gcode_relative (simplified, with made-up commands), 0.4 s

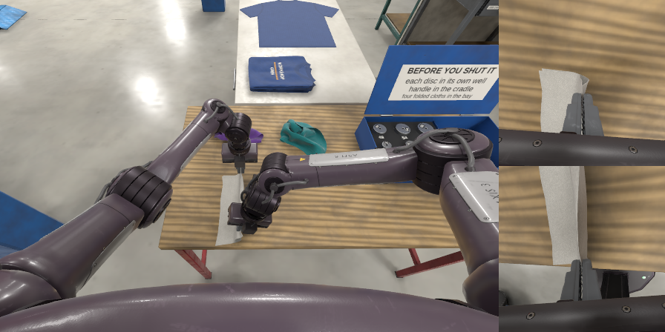R 356 25 75, 0 27 -96, 0 -96 -27, 2. L 563 30 74, -1 0 -100, 1 -100 0, 2. Base. Head 0 56. Camera 128 1 748, 55 0 -83, 0 -100 0

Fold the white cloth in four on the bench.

T1 G91 G1 X-0.6 Y-31.8 Z-29.6 A3.6 B0.2 C0.0 S2.6
T2 G91 G1 X0.5 Y-31.6 Z-30.1 A0.0 B0.0 C0.0 S2.6
